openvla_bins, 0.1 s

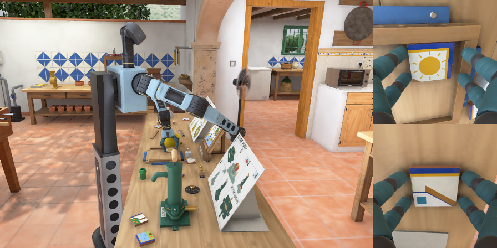R 272 255 1571, -2 96 29, 99 -2 11, 64, tips 19 -40 131, 19 40 131, -19 40 131, -19 -40 131. L -102 156 1818, 16 94 29, 98 -18 2, 62, tips 19 39 131, 19 -40 131, -19 -39 131, -19 39 131. Base. Camera 706, 1 -96 -29

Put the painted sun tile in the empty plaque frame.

128 128 128 128 128 128 147 128 128 128 128 128 128 128 128 128 128 128 128 131 129 128 128 128 128 143 128 128 128 128 128 128 128 128 128 128 128 128 128 128 128
